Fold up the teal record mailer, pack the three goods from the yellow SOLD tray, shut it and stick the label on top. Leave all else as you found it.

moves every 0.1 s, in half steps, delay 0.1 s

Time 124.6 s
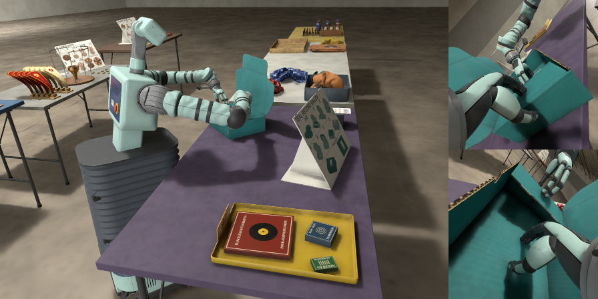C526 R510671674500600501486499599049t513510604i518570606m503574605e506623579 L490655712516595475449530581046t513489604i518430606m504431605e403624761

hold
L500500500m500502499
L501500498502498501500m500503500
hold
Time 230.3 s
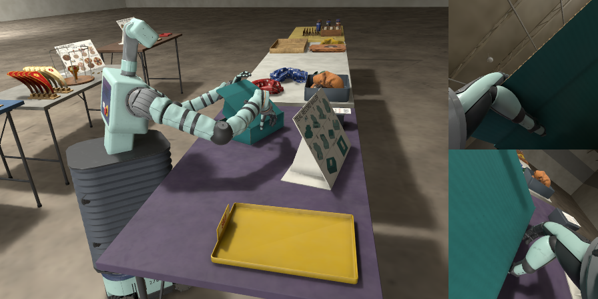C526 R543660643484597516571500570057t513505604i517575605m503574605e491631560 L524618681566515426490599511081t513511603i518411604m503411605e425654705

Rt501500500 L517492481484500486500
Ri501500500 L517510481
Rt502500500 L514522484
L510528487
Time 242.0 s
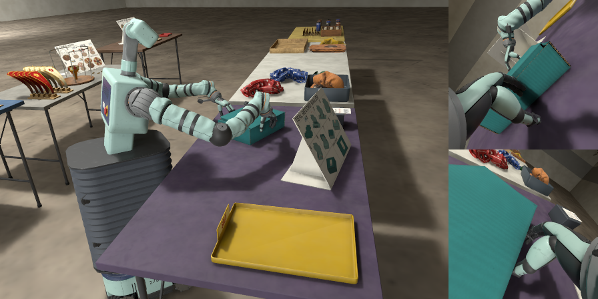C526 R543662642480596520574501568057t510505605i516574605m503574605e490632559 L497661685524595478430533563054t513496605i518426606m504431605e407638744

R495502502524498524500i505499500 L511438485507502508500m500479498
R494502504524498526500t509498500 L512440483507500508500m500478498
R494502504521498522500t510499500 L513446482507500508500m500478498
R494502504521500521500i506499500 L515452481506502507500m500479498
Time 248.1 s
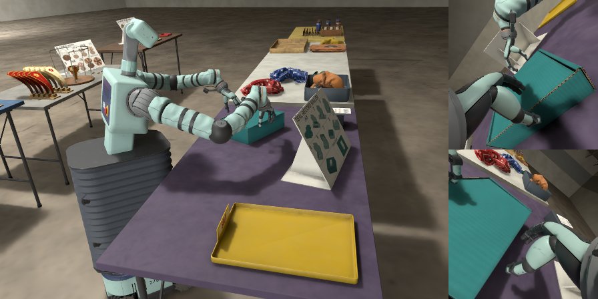C526 R540651636489598515569497573057t513505605i518574605m503574605e490626552 L503649676516598487424521561057t513496605i518426605m503426606e421625740

R432480450499478482500e467500431 L440492447508476501500e503498497
R415490445500474480500e454502421 L428494435512472503500e517498486
R405492442498472479500e447492417 L420496429514468504500
R404494446498470479500e443484422 L422496430516466503500
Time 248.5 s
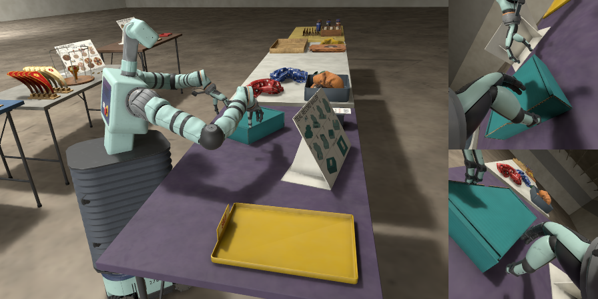C526 R526649626501599513555488582057t513505605i518574605m503574605e483625539 L490648665516599497414516548057t513496605i518426605m503426606e422624739

R409496453498470479500e443480431 L427496432516466503500
R429498464499470482500e451488448 L441498445515468500500
R449504477500472485500 L459506460513470499500
R474524490500476489500 L480526476508474497500
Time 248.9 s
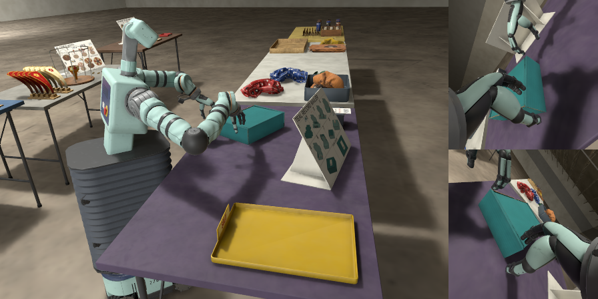C526 R508649616515598515531481593057t513505605i518574605m503574605e468621521 L475649652515598514404512524057t513496605i518426605m503426606e436618725

R493546501500478491500 L496548489505480494500
R499560506501482494500 L503560497503484493500
R499558506502486495500 L505558498501486494500
R499536502502492496500 L501536498
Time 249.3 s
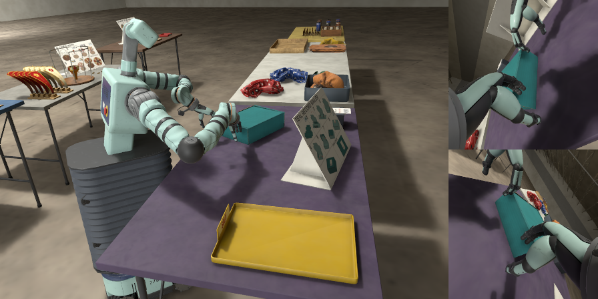C526 R508661617518597518517479596057t513505605i518574605m503574605e465631522 L476661650518597518402516511057t513496605i518426605m503426606e437625719

R498512499 L498512499501498498500
R497500501
hold
hold
hold
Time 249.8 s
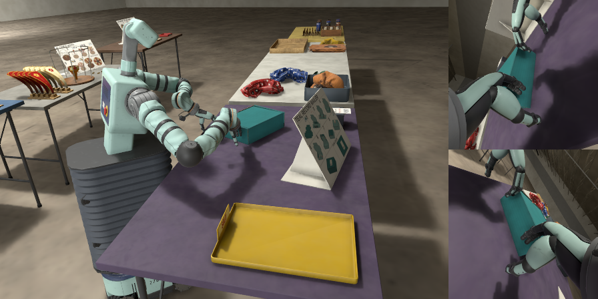C526 R508663617518597518515479596057t513505605i518574605m503574605e464632522 L476663650518597519402517510057t513496605i518426605m503426606e437626719

hold
R505498509501500498500 L504498506
R512500516502498496500 L510498513501498498500
R517500521503498497500 L515498520502498496500
R522498523503500497500 L521498522502498495500
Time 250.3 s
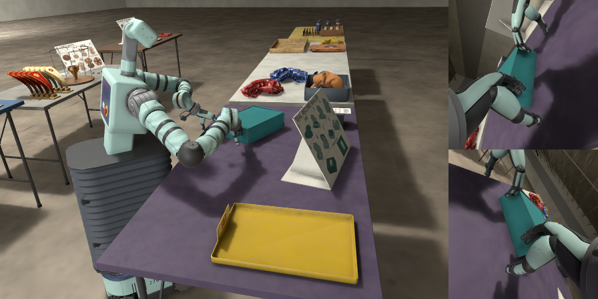C526 R509663619519596519515478596057t513505605i518574605m504573605e466633524 L478663651518596519402517510057t513496605i518426605m503426606e436626720

R527498527504502495500m500501500 L526500525502498495500m500500499
R531498529504504495500 L532500527504498495500
R536498532506504496500m500502500e520528539 L535498529504496495500
R541498536506504496500e520530544 L538498532503496493500m500499500
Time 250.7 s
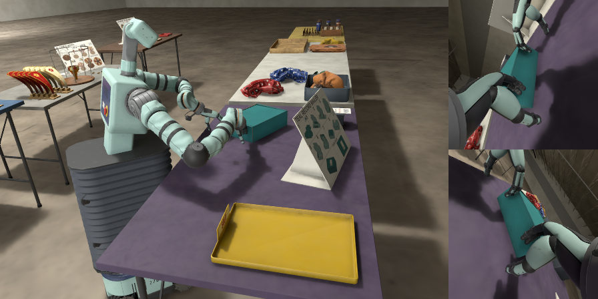C526 R516664624522595522515475596057t513505605i518574605m504573605e469637529 L484663657521595522402520509057t513496605i518426605m504426605e435625722

R545498537506504496500 L544498535503496493500
R546498538508504497500m499502500 L545498536503494493500
R548498539509506495500 L550498535503494493500e502488505
R550498540509506495500 L552498536503494493500e503486503
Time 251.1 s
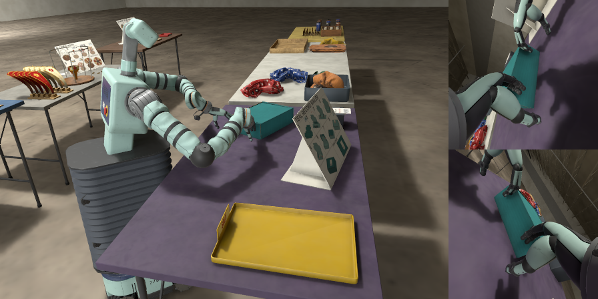C526 R528664633524593527517469593057t513505605i518574605m504574605e475643541 L495664665525593526403525505057t513496605i518426605m504426605e435623725

R552498541509506495500 L551498538504494491500e502490501
R552498541509508495500m501500500 L553498539504494491500m499499500e503492497
R552498541509508495500m500499500 L554500537503494493500e505494494
R552498541508508497500 L552500536505494494500m499498500e509496491
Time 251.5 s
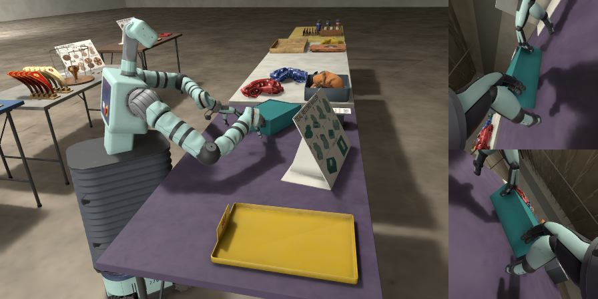C526 R538665641527591531520463591057t513505605i518574605m503575605e479646550 L506664672529591529404529502057t513496605i518426605m504426605e435621725

R552498541508508497500 L552498536506494492500e509496489
R551498538507506494500m500501500 L552498536504494491500e508496488
R549496537507506494500 L548498535503494493500e508496486
R545498536508506497500 L545498531503494493500e510498483
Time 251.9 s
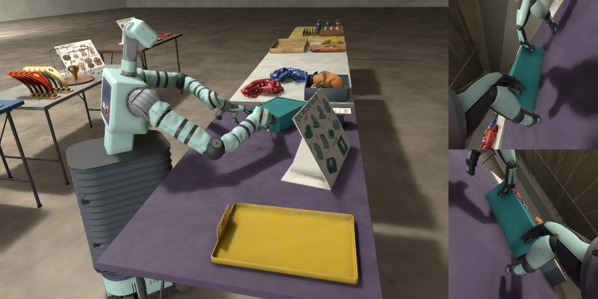C526 R552665651531588535524457587057t513505605i518574605m504574605e484646566 L520665681532588535406535498058t513496605i518426605m503425605e437619722

R542498534506506496500 L542498530503494493500m501500500e510500483
R539496531506506496500 L540496529503496493500m501500501e510498483
R536496527506506496500 L535498524502496495500
R529496524503506497500 L530498522502496495500
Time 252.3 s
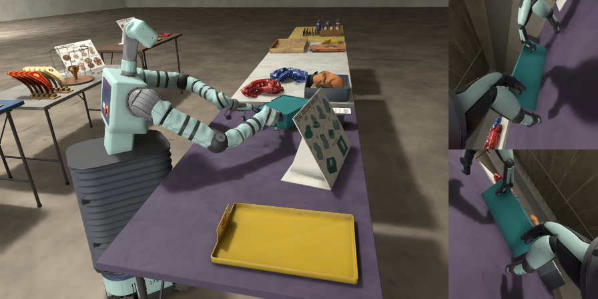C526 R561665658533586538526452584057t513505605i518574605m504574605e486645574 L529665687534586538408538496057t513496605i518426605m504426605e439619719

R513496515 L516498514
R502496505501502498500
hold
Lm499499499
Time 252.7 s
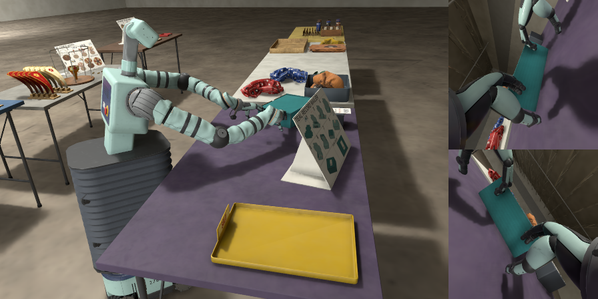C526 R565666661535585539528451582057t513505605i518574605m504574605e487643580 L534665690535585540409541494057t513496605i518426605m504426606e440619717

Rm499501500
hold
hold
R498494499
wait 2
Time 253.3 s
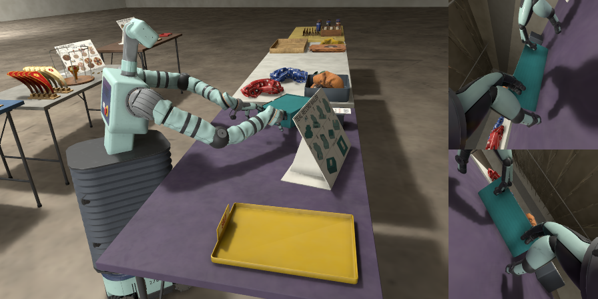C526 R565665661536585539528450582057t513505605i518574605m503574605e487643580 L534665690535585539409541494057t513496605i518426605m503426605e440619717

hold
R482482486497500503500 L481484483497500503500
R466470467493500506500 L465470465493500506500
R453464457491500509500 L458462462490500509500
R446460458491500511500 L454460466489502510500m501501500e498480514
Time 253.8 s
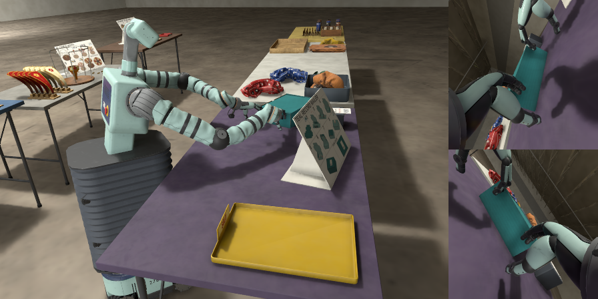C526 R562663658534586537529453583057t513505605i518574605m503575605e487643574 L530662686534587537408539494058t513496605i518426605m503425605e439618718

R433456468487502514500m501500500 L444456488487506514500e487472534
R419454481484504517500 L432454509486510518500e473470556
R407452493481506518500 L421454526485512519500e457466571
R399454501481506518500 L415456539482514520500e445464578
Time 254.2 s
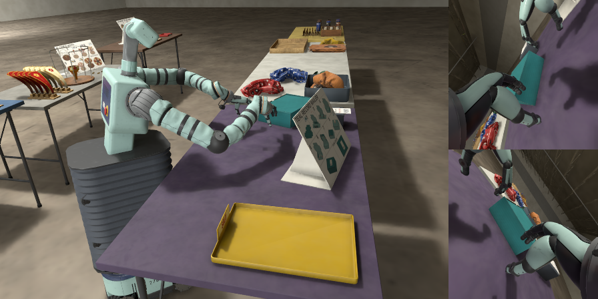C526 R545653650525593526536466587057t513505605i518574606m504575605e487638559 L516653684525593526404527495057t513496605i518426605m504426605e433611731

R396454506480506520500 L412456546481516522500
R397456509480506520500 L410458550483518523500
R398456512480506520500 L411458552484518521500
R398458513480506520500 L411458552484518521500
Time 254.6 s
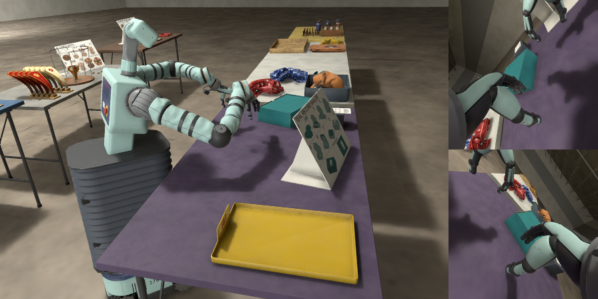C526 R523644651513598512544483588057t513505605i518574606m504575605e491629559 L497644693513599511401512505057t513496605i518426605m504426605e416603748

R407462511483506519500 L418462547485516519500
R422466507486504516500 L433468538487514518500
R453478503491502509500 L460478521492508512500
R482490501 L484490506
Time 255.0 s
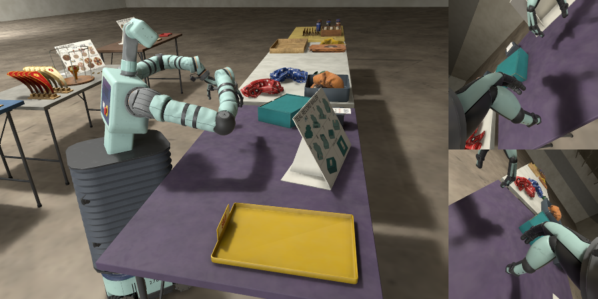C526 R506637653503600501548497587057t513505605i518574606m504575605e494620562 L482638701502600501401502515057t513496605i518426605m504426605e404598755

R496496498
R499496497499500502500 L500496500499500502500
hold
hold
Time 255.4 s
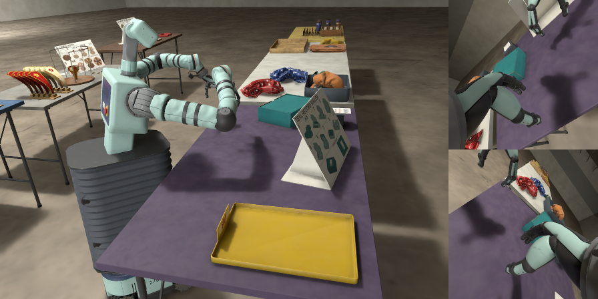C526 R504636653501600500549500587057t513505605i518574606m504575605e495618563 L480637702499600500401499516057t513496605i518426605m504426605e402597756

hold
hold
L499498497
R499500497
